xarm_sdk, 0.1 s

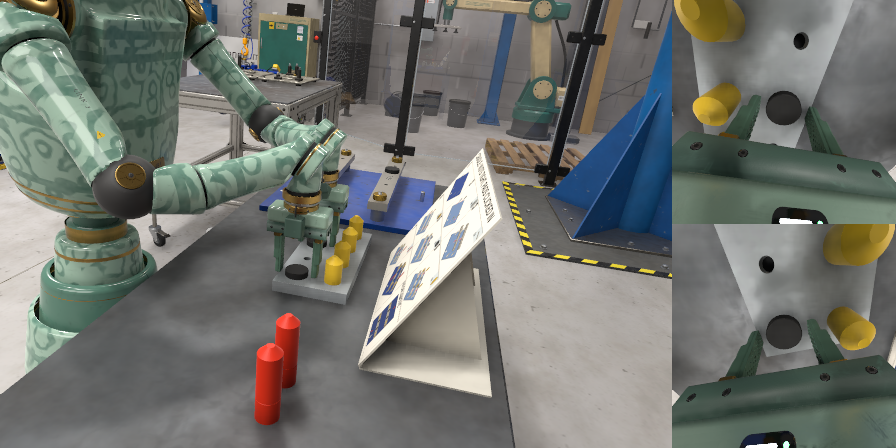R 492 -90 37, 0 0 -100, 100 0 0, 58. L 493 59 38, 0 0 -100, -100 0 0, 58. Base. Camera 707 -898 464, -17 91 -37, 97 22 9
right.set_servo_cartesian([492.3, -90.3, 37.4, 179.8, 0.1, 90.0])
right.set_gripper_position(451)
left.set_servo_cartesian([493.0, 59.2, 38.1, -179.8, -0.2, -90.1])
left.set_gripper_position(451)
base.move(0.0, 0.0, 0.0)

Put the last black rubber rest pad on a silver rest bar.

right.set_servo_cartesian([492.7, -90.3, 37.9, 179.8, 0.0, 89.9])
right.set_gripper_position(142)
left.set_servo_cartesian([493.4, 59.2, 37.6, -179.8, -0.2, -90.1])
left.set_gripper_position(142)
base.move(0.0, -0.1, 0.0)
